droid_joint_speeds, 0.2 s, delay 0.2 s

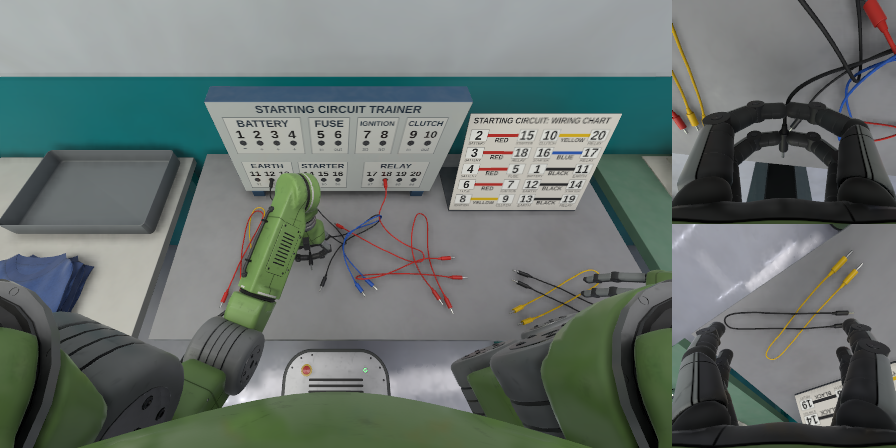R joints 70 7 48 63 68 -154 -65, 253 -646 979, 6 -3 -100, 49 87 0, 126, tips 18 -74 147, 18 74 147, -18 74 147, -18 -74 147. L joints -19 -29 71 62 129 140 -115, 407 71 901, -7 -2 -100, 15 -99 1, 0, tips 19 8 129, 18 -5 128, -18 -10 130, -18 11 131. Torso joints 767. Base. Head 0 60. Camera 99 -2 1597, 50 0 -87, 0 -100 0

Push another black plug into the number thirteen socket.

[0.00, 0.00, 0.00, 0.00, 0.00, 0.00, 0.00, 0.00, 0.000, 0.000, 0.000, 0.000, 0.000, 0.000, 0.000, 0.000, 0.000, 0.000, 0.000, 0.000, 0.21, 0.15, -0.24, 0.23, -0.01, 0.12, 1.08, 1.00, 0.000, 0.000, 0.000, 0.000, 0.000, 0.000, 0.000, 0.000, 0.000, 0.000, 0.000, 0.000, 0.000, 0.000, 0.000, 0.00, 0.00, 0.00]
